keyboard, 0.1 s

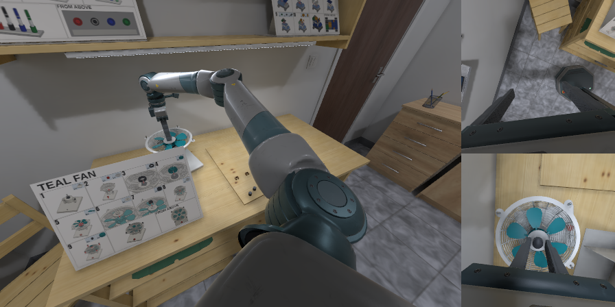R -319 442 662, 1 100 0, 42 0 -91, 37. L -567 219 -341, 0 100 0, 56 0 83, 128. Base. Head -56 40. Camera 605, 0 64 76, 100 0 0

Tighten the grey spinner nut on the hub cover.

R> z6
